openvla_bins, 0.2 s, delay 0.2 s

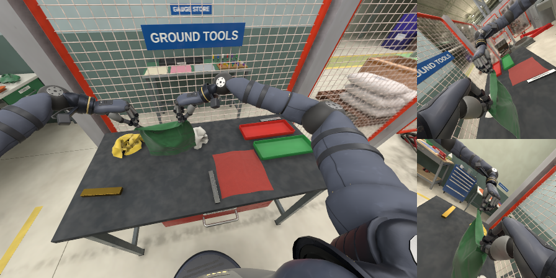R -114 -82 580, -34 65 68, -94 -27 -21, 0, tips 14 41 124, 22 50 126, 4 49 126, -13 47 122, -28 49 109. L -293 -56 554, 31 56 77, -85 52 -4, 0, tips 14 -49 123, 22 -54 127, 3 -45 124, -12 -47 122, -28 -49 109. Base. Head -15 45. Camera 1480, 0 -71 -71

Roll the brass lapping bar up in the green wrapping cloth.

127 124 137 128 123 123 0 128 128 128 128 128 128 128 128 128 128 128 128 128 128 128 126 124 137 128 132 132 0 128 128 128 128 128 128 128 128 128 128 128 128 128 128 128 128 128 128 128 128
